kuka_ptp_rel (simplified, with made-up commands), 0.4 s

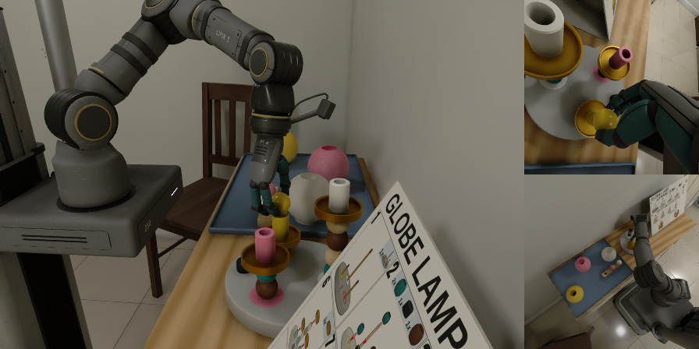R joints -52 47 -83 109 39 69 78, 434 -90 131, 23 37 -90, -47 -77 -44, 25, tips 11 20 104, 18 58 105, 4 57 105. Torso joints 505. Base. Camera 479 -659 410, -12 92 -38, 99 12 -3

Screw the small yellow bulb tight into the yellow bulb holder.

PTP_REL {A1 0.89, A2 3.25, A3 -1.08, A4 -1.46, A5 3.33, A6 5.75, A7 17.39}
GRIP(10.0)
SET_thumb({thumb_x 1.4, thumb_y -0.2, thumb_z -0.5})
SET_middle({middle_x -0.5, middle_y -1.3, middle_z -1.0})
